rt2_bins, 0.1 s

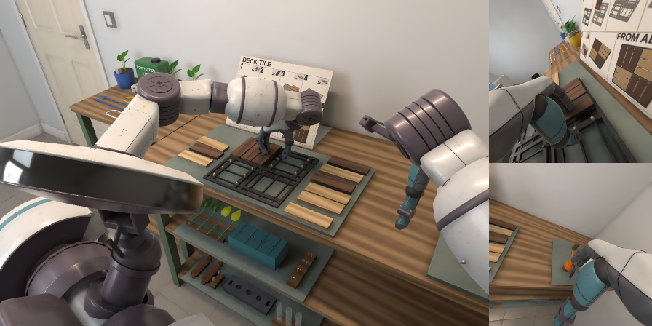R 644 -265 277, 0 0 -100, 97 -26 0, 119, tips 21 -14 152, 30 130 154, 6 130 155. L 868 308 49, -2 7 -100, 16 -98 -7, 50, tips 22 -22 153, 30 -93 154, 5 -93 154. Base. Camera 56 -382 753, 56 59 -57, 70 -72 -6

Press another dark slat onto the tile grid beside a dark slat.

0 128 128 128 128 128 128 0 128 128 128 128 128 128 128 128 128 128 128 128 128 128 128 147 128 128 128 128 128 129 129 128 129 128 128 128
